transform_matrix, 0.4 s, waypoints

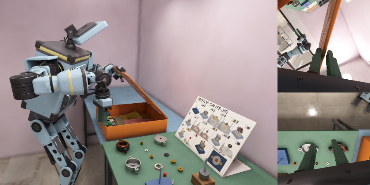R 424 -455 246, 0 -1 -100, -64 77 0, 36. L 400 189 341, 46 -89 0, 65 34 68, 13. Base. Camera 660 -1285 642, -8 96 -28, 99 10 5
right matrix: -0.766 -0.642 -0.002 0.424 -0.642 0.766 -0.005 -0.455 0.005 -0.003 -1.000 0.246; gripper: 0.036
left matrix: 0.610 0.647 0.457 0.400 0.310 0.336 -0.889 0.189 -0.729 0.684 0.005 0.341; gripper: 0.013
base: 0.000 0.000 0.000

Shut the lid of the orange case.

right matrix: -0.767 -0.642 -0.003 0.424 -0.642 0.767 -0.006 -0.454 0.006 -0.003 -1.000 0.246
left matrix: 0.686 0.564 0.460 0.376 0.350 0.299 -0.888 0.176 -0.638 0.770 0.008 0.312
